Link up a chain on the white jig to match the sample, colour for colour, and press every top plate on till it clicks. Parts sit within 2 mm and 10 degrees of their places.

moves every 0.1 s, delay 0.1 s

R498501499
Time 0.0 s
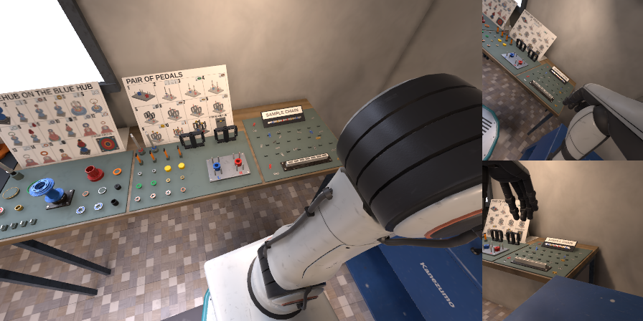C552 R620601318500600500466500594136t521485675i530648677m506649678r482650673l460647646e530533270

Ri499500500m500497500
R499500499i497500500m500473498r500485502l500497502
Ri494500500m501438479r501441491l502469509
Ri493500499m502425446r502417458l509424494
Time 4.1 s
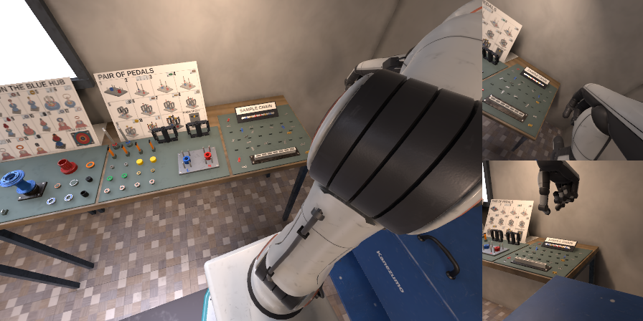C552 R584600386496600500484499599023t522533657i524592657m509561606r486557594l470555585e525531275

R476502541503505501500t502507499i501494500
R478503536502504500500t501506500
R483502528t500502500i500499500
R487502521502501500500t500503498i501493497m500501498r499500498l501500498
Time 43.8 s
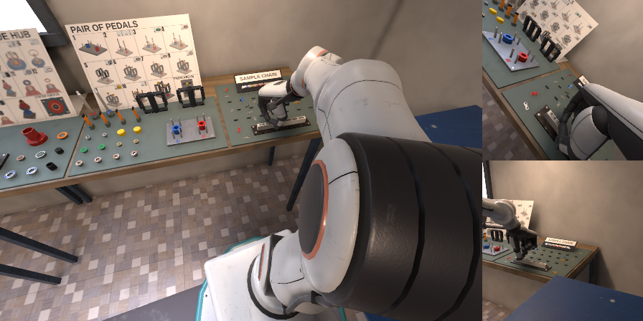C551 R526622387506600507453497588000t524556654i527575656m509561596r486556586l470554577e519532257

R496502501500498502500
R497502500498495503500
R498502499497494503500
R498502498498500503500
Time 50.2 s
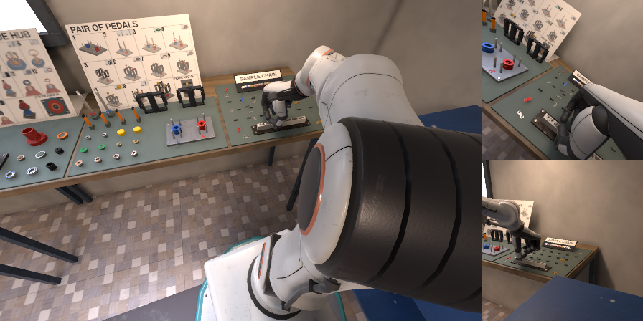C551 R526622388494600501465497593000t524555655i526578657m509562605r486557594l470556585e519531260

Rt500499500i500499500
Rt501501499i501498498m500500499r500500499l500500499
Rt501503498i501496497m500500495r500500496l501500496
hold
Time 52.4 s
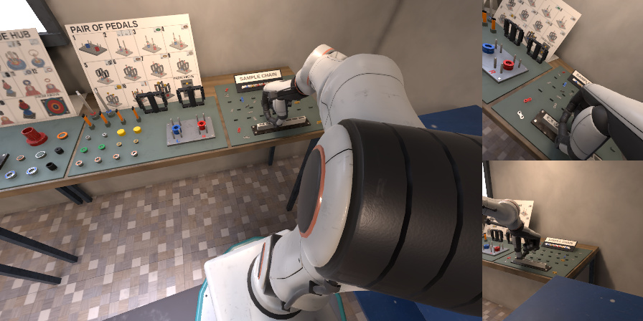C551 R526620388494600501465497593000t524556654i527575656m509562595r486557585l471555577e519531260

hold
hold
R499501498501508498500
R499502497501516496500
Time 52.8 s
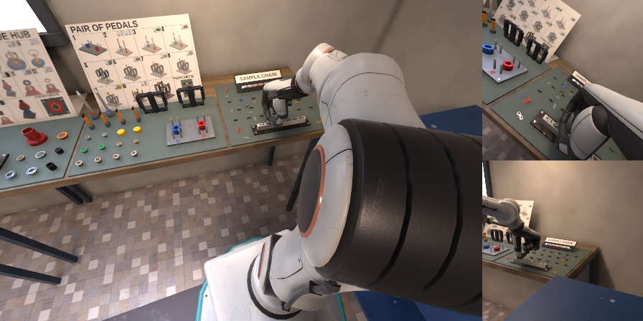C551 R526620388495600502469497595000t524556654i527575656m509562595r486557585l471555577e519532258

R499502497501518495500
R499502498501518495500
R498503498501513495500
R497503499501507494500
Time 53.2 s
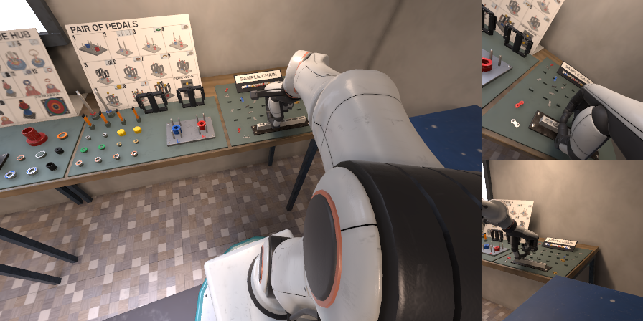C551 R527621388501600503493497600000t524556654i527575656m509562595r486557585l471555577e520533251

hold
hold
hold
R497502498500498498500
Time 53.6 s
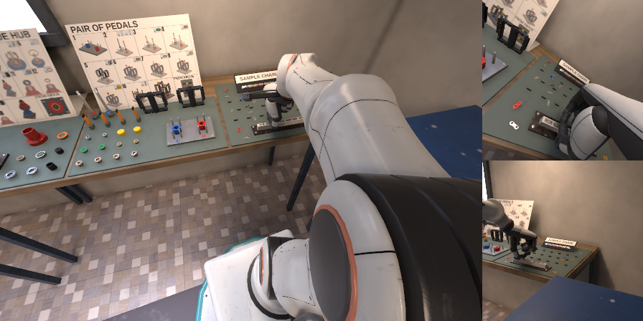C551 R527621388505600504495496600000t524557654i527575656m509562595r486557585l471555577e520533251

R497502497500496498500
R497502497500493498500
R498502498500492498500
R498502498
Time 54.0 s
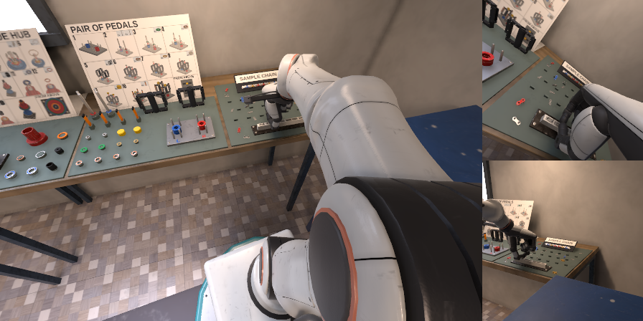C551 R527621387508600505486496599000t524557654i527575656m509562595r486557585l471555577e520533250

R497502499500501499500
R497502499500505500500
R496502500499507500500
R496502500499503501500
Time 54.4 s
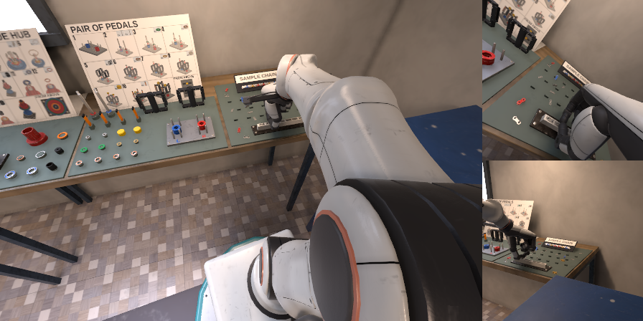C551 R527621387508600504491497600000t524557654i527575656m509562595r486557585l471555577e520533250

R496502500500498502500
R496502500500495503500
R497502500499495503500
R498502499500500503500
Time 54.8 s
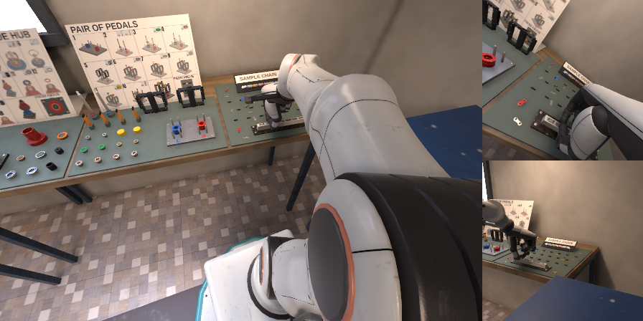C551 R526622387504600504486497599000t523556654i527575656m509562595r486557585l471555577e520533252

R499502497500506503500
R499502497500509503500l501499500
R498502498499508503500
R499503499499501504500
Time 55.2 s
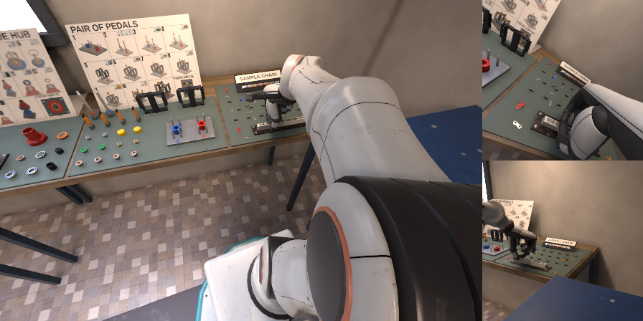C551 R526622387499600504496496600000t523557654i527576656m509562595r486557585l471555577e520533250

R499503500499495505500l501499500
R499502500500495503500
R498502500
hold
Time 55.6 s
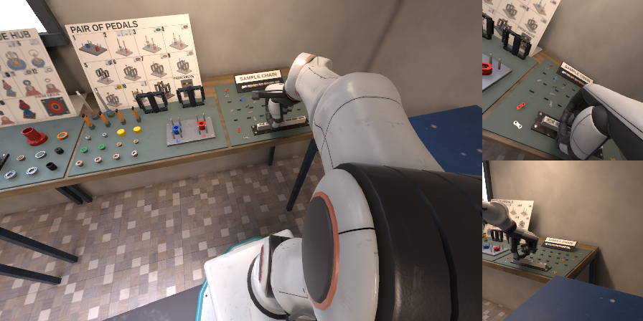C551 R526622387495600503491496600000t524557654i527576656m509562595r486557585l471554577e519532252

hold
Rt500501499i500498499l501500500
Rt501500500i500499500l500501500
Rt500499500i500501500l500501500
Rt500498500i500502500l501500500
Rt500497500i500503500l501499500
Rt500497500i500504500
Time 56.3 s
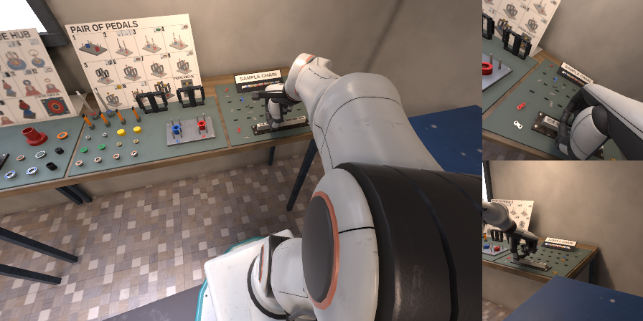C551 R526622387495600503491496600000t524555653i527577656m509562595r486557585l470554577e519532252

Rt500496500i499506500m500500503r500500503l500500502
Rt500497501m500501505l500501504
Rm500501505r500500503l500501504
Rt501498501m500500503r500500503l501501504
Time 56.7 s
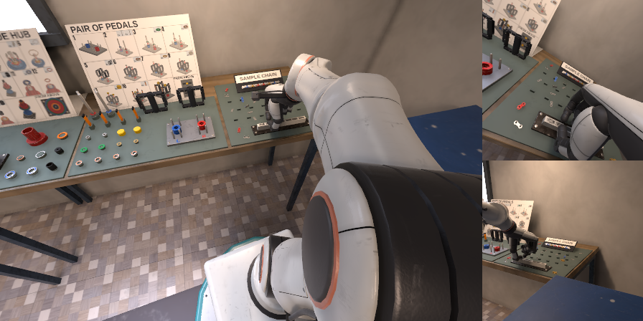C551 R526622387495600503491496600000t524551654i526583656m509562599r486557588l469554580e519532252

Rm499500503r500500503
Rm499500503r500500503l501500502
R499497500m500500503r500500503
R500491500m500500503l500500501
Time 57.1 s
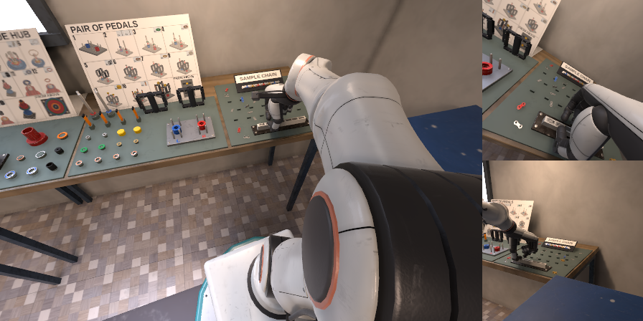C551 R526622387495600503491496600002t525550655i526584657m509562603r486557592l470555584e519532252

R503487502
R506488504
R506491504
hold
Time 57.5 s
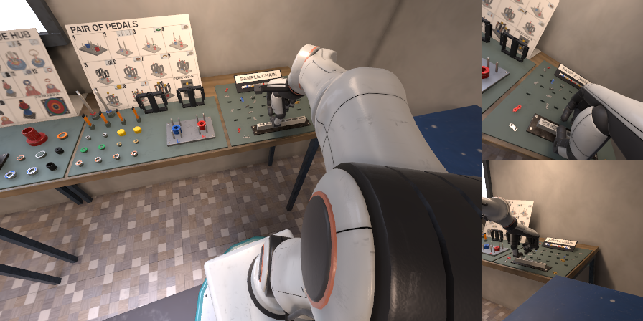C551 R528617388495600503491496600002t525549655i526584657m509562605r486557593l470555585e519532253

hold
hold
hold
R490501510500501500500
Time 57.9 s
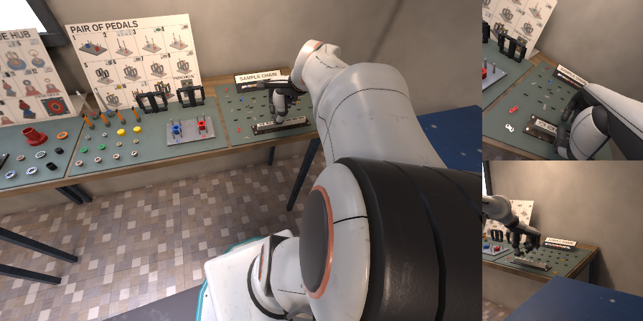C551 R529616389495600503491496600002t525549655i526584657m509562605r486557593l470555585e519532253

R481501521500502500500
R473501531500504500500
R468500536500505500500
R465501539500505500500
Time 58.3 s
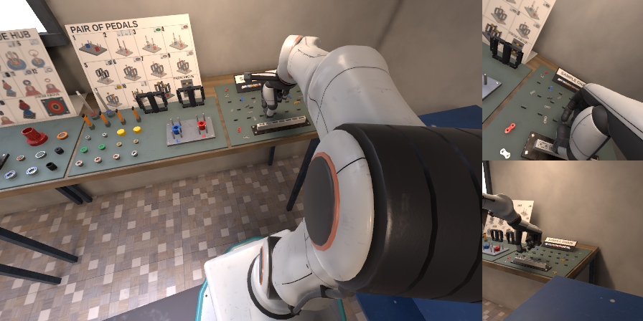C551 R519616401495600503496497600002t525549655i526584657m509562605r486557593l470555585e521531264

R463501541501505500500
R463501542501505500500
R463501542501505500500
R463501541502505500500
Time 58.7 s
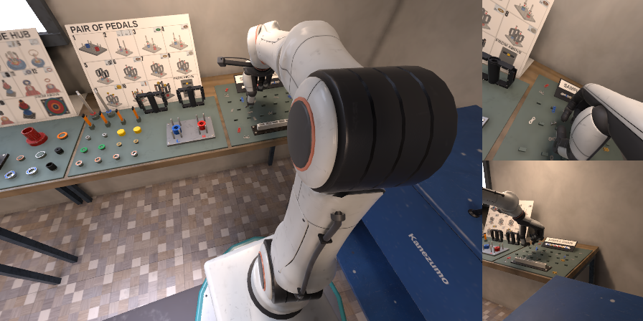C551 R504616419495600502504498600002t525549655i526584657m509562605r486557593l470555585e519532282

R464501541502505500500
R466503538502504501500
R471507532501504501500
R479511523
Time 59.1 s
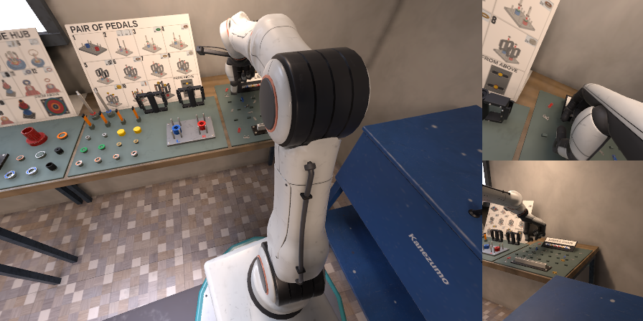C551 R490617436495600503510498599002t525549655i526584657m509562605r486557593l470555585e514537299

R487514514502502500500
R493510506
R497504501
hold
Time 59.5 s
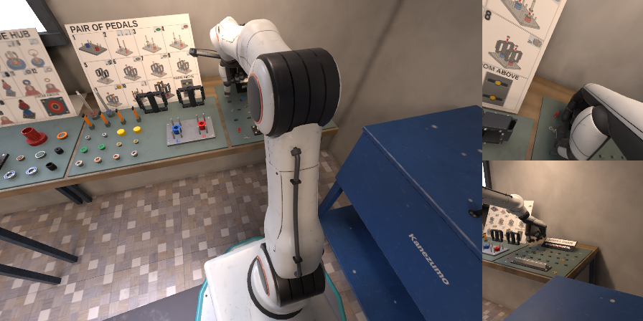C551 R487621440496600504512497599002t525549655i526584657m509562605r486557593l470555585e512539303

hold
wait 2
R500500498
hold
hold
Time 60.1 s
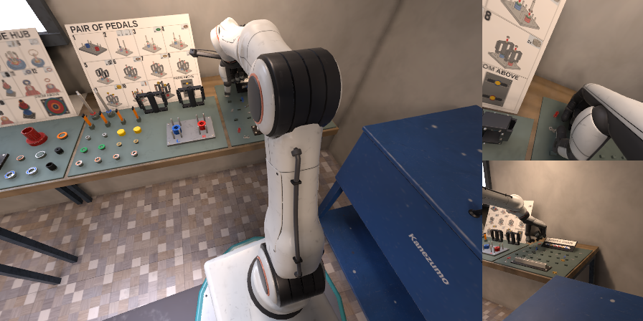C551 R487621440495600504512496599002t525549655i526584657m509562605r486557593l470555585e512539303

hold
R497506497500506500500
R496511495500512500500
R496514496500512500500
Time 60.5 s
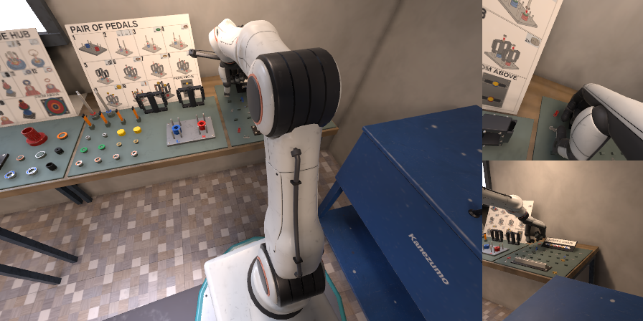C551 R487623439495600505520496598002t525549655i526584657m509562605r486557593l470555585e511539303

R497513497500509500500
R498511498500505499500
R498508498500502499500
hold
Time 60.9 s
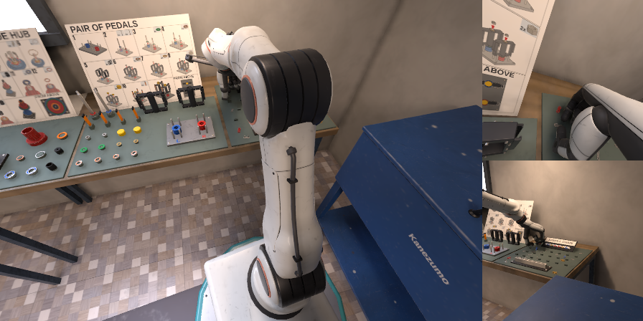C551 R486628439496600505529496596002t525549655i526584657m509562605r486557593l470555585e510540304

hold
R499500499
hold
Rt500503500i500497500
Rt500505500i501495500
hold
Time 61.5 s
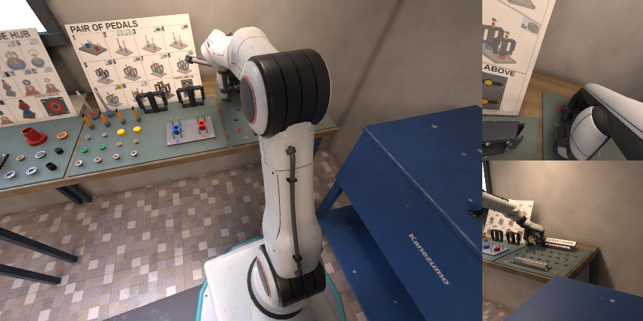C551 R486628439496600505529496596000t525551655i526583657m509562605r486557593l470555585e510540305

Rt499504500i500495500
Rt500503500i500495500
Rt500503500i500495500
Rt500504500
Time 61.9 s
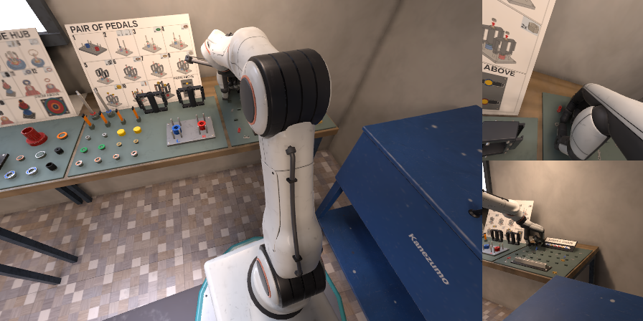C551 R486628439496600505529496596000t524556655i526577657m509562605r486557593l470555585e510540305

Rt500500499i500498499
Rt501502498i501497498m500500497r500501497l501501497
Ri501496497m500500495r500500496l501501496
Rt500503499r500500496
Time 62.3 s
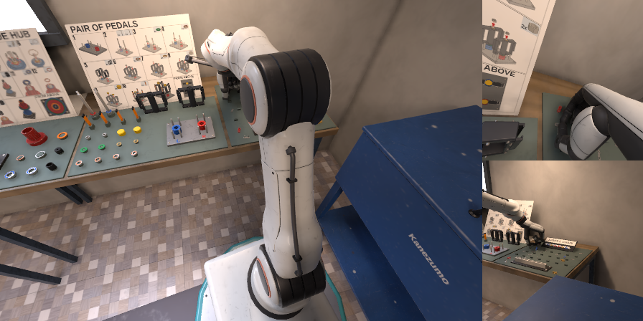C551 R486628439496600505529496596000t525557654i527575657m509562603r486557592l470556583e510540305

Ri500497499m500500495r500500496l501501496
Rt500502499i500498499m500500496r500500496
Rm500500496r500501497l501499500
Rl501499499
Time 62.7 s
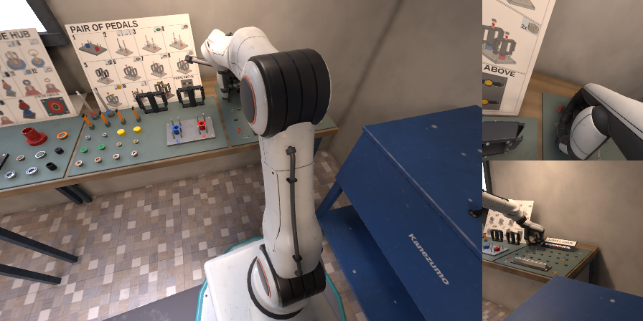C551 R486628439496600505529496596000t524556654i526575657m509562597r486557587l470557578e510540305

hold
Rl501499499
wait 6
R499499499
R499497499
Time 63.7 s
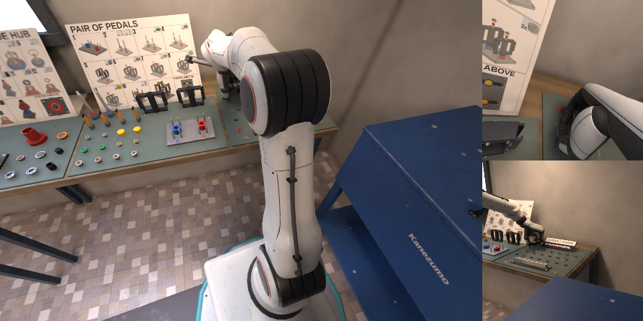C551 R486628439496600505529496596000t524556654i526575657m509562595r486558586l471555578e510540305

R499493499
R499490498
R499490498
R499491499
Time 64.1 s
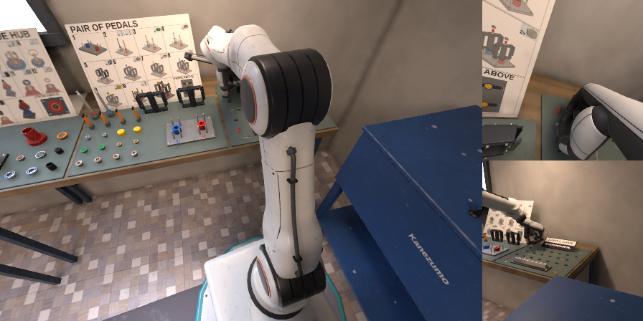C551 R486624439496600505529496596000t524556654i526575657m509562595r486558586l471555578e510540304

R500492499
R500493499
hold
hold
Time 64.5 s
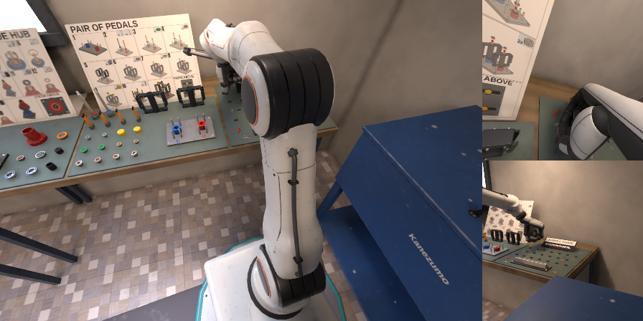C551 R486621439496600505529496596000t524556654i526575657m509562595r486558586l471555578e510539303

R499501498
hold
R500499498
R503494495500499500500
R508488490500498500500
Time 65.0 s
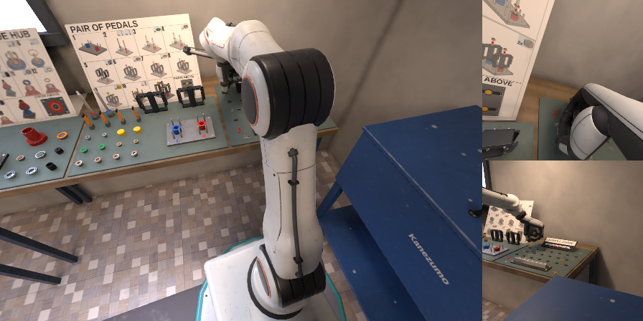C551 R487620439496600505529496596000t524556654i526575657m509562595r486558586l471555578e511539302

R516488482500496500500
R524493475500495500500
R531498469500494500500
R534500465499493500500
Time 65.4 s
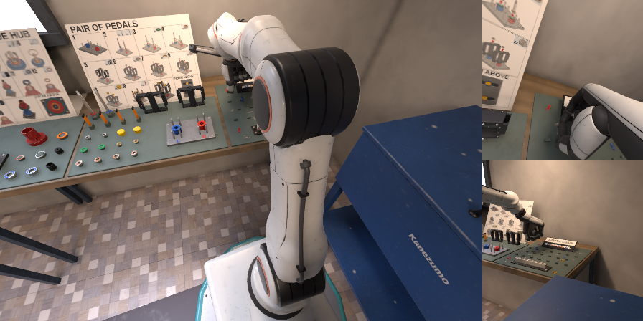C551 R495616430496600505523496597000t524556654i526575657m509562595r486558586l471555578e516534291

R534501464499493500500
R534501464499493500500
R535501464499493500500
R535500464499493500500
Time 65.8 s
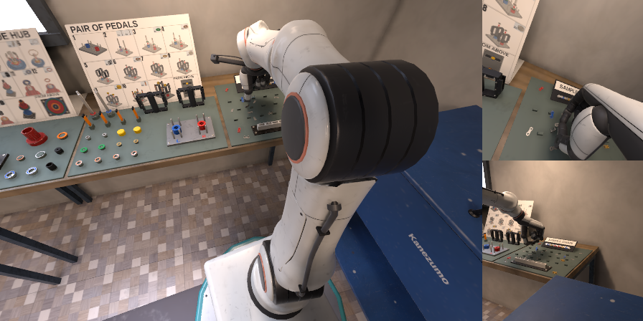C551 R510616415495600505512496599000t524556654i526575657m509562595r486558586l471555578e521531274

R535500465499493500500
R533500466499493499500
R529501469499494499500
R524501474499495500500
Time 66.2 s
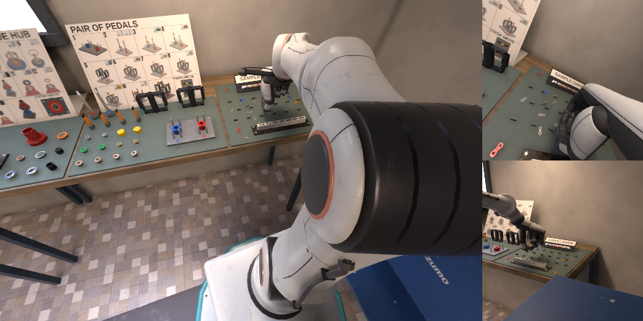C551 R526616400495600505501495600000t524556654i526575657m509562595r486558586l471555578e520531261

R519501481498497500500
R513500486498498499500
R506500492
R501501497
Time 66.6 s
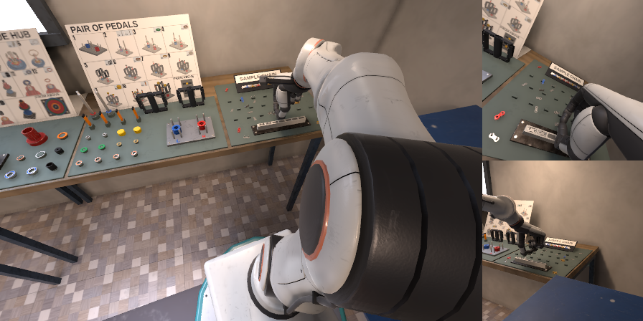C551 R533616393495600504497496600000t524556654i526575657m509562595r486558586l471555578e519532256

R498502500499500500500
hold
hold
hold
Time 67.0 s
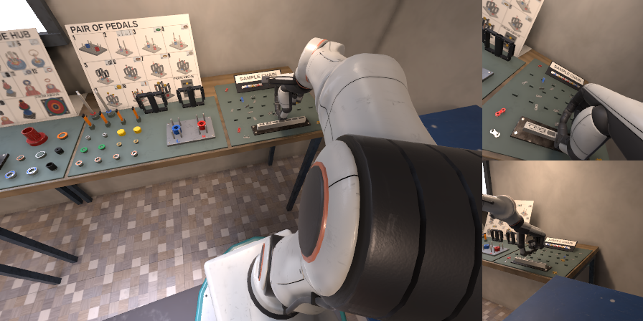C551 R534616392494600503497497600000t524556654i526575657m509562595r486558586l471555578e519532257

hold
hold
hold
R498501500
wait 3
R497505495500500496500
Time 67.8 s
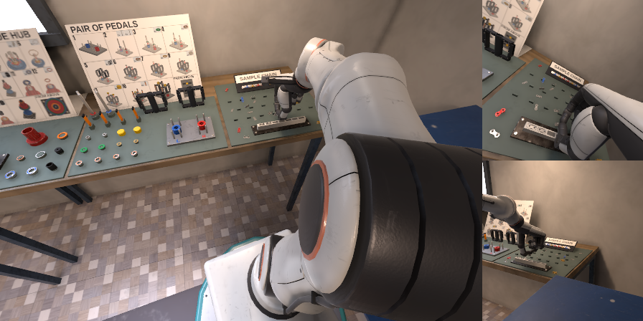C551 R533616393495600503497497600000t524556654i526575657m509562595r486558586l471555578e519532257

R495509491500500493500
R495510491500500493500
R496510493501500494500
R497509497
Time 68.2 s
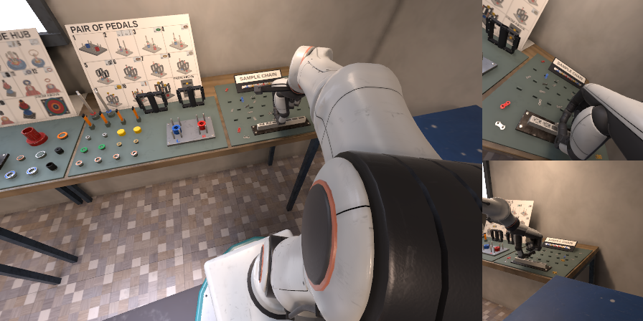C551 R533620390504600504496496600000t524556654i526575657m509562595r486558586l471555578e519532253

R497507498
R498503499499500499500
hold
hold
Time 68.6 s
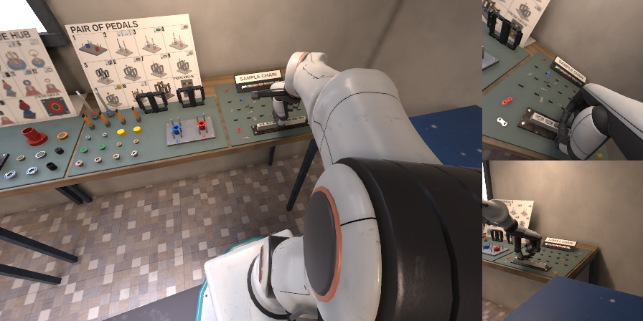C551 R533621389505600504496497600000t524556654i526575656m509562595r486558586l471555578e519532253

hold
R498502498500498499500
R498502497500496498500
R498502497500494498500
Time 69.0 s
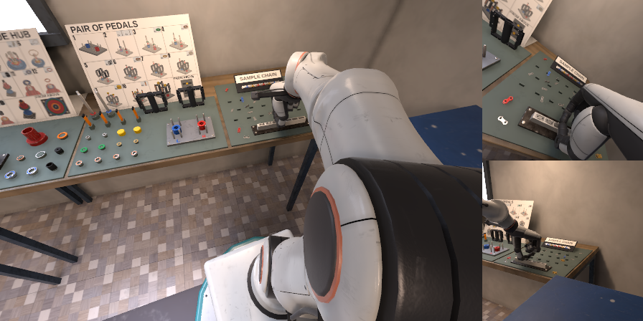C551 R533621389507600504493496600000t524556654i526575656m509562595r486558586l471555578e519532253

R498502497500492498500
R498502498
R497502499500500500500
R497502500500505500500
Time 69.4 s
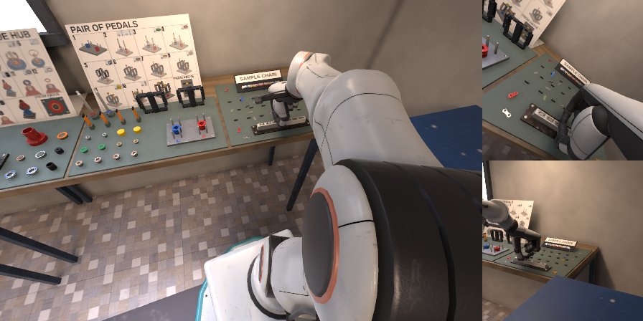C551 R533621389508600505487496599000t524556654i526575656m509562595r486558586l471555578e519532253

R496502500500507500500
R496502500499504501500
R496502500499499502500
R496503500499495503500
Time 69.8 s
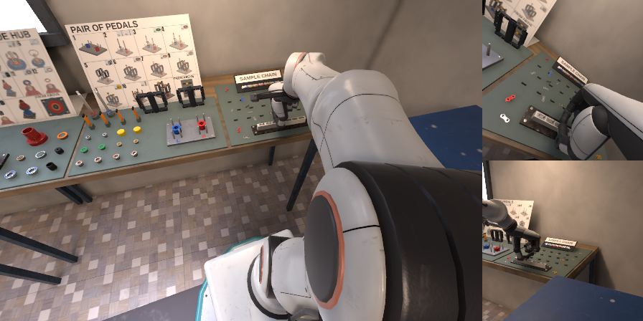C551 R532621389507600504492497600000t524556654i526575656m509562595r486558586l471555578e519532253

R497502500500494504500
R499501499500499504500
R499501497500506503500
R499502497500509502500l500499499
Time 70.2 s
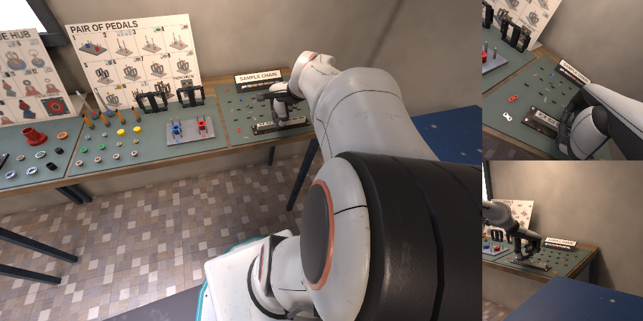C551 R532622388501600504491496600000t524556654i526575656m509562595r486558586l471555578e519532253

R499502498500508502500
R499502499499502504500
R499502500499495505500
R499502501500495504500
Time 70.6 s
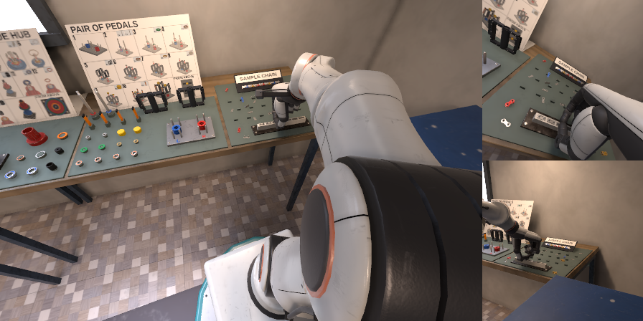C551 R532622388496600503494497600000t524557654i526576657m509562595r486558586l470554577e519532254

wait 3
Rt500501500i500499500
Rt500500501i500499500
Rt500499500i500501500
R498501499t500498500i500502500
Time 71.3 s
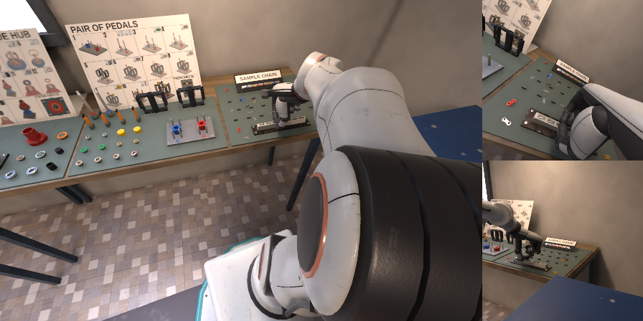C551 R532622388494600503493496600000t524556654i526576657m509562595r486558586l470554577e518532255

Rt500497500i500503500
Rt500497500i499504500
Rt500496500i499506500m500500503r500500503l500500502
Rm500501505r500501504
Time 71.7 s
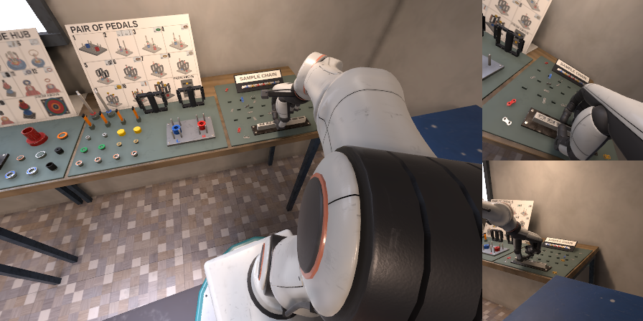C551 R532622388494600503493496600000t524553654i526580657m509562595r486558586l470554577e518532255

Rm500502505r499501505l500501505
Rt500499500m500500503r499500503l500501505
Rm500500503r500500503
Rm500500503r500499502
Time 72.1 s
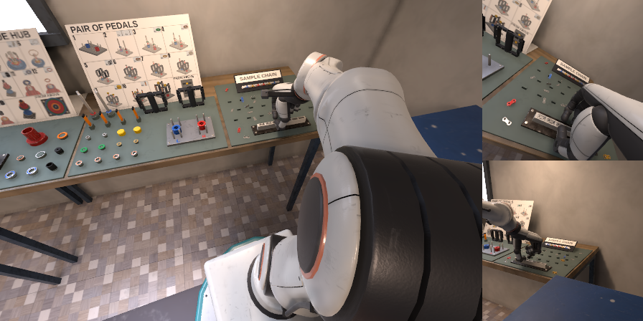C551 R532622388494600503493496600001t524550654i525584657m509563601r486558591l469555583e518532255

R499497500m500500503r500499502l501501501
R500491501
R502487502m500499502
R506487504
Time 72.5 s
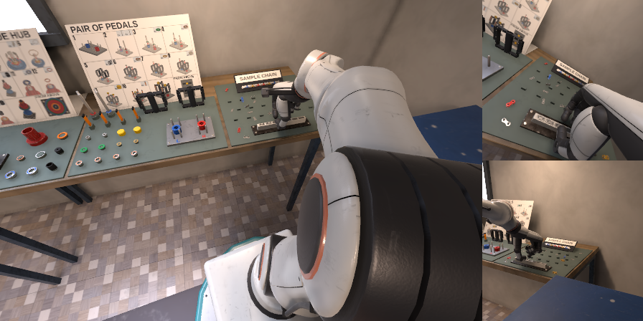C551 R532619389494600503493496600002t524550654i525584657m509562604r486557593l470555584e518532254

R506491504
hold
R499500500
hold
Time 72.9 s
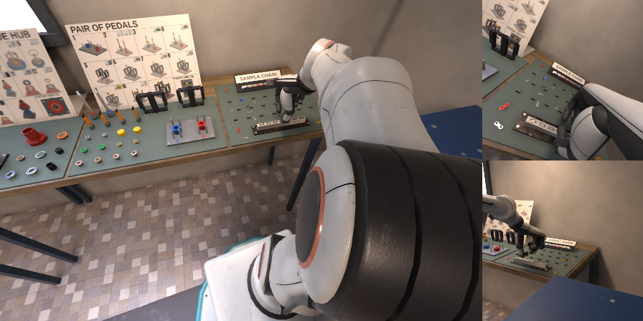C551 R535616390494600503493496600001t524550654i525584657m509561605r486557593l470556584e518532256

hold
R487501493500496499500t500499501i500501500
R474501487500492499500
R464500482500489500500t500499500
R459501479500486500500
